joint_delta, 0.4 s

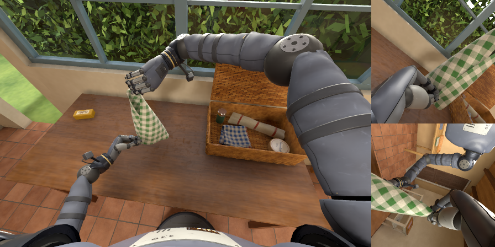R joints 102 0 -117 54 9 75 6, 520 180 457, 6 90 -42, -100 6 0, 0, tips 16 49 124, 23 57 127, 4 45 125, -12 47 122, -28 49 109. L joints -18 20 9 103 102 -37 -1, 464 217 207, 32 -93 -17, -95 -32 0, 0, tips 14 -43 124, 19 -51 126, 4 -47 125, -13 -47 121, -27 -50 110. Torso joints 860. Base. Head 0 52. Camera 126 2 765, 62 0 -79, 0 -100 0

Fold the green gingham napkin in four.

R501505500505500500499500t501520492i497483494m501495497l500500500 L500499497502496503502500t503478490i500514494m501506497r500500500l500500500 B500500555
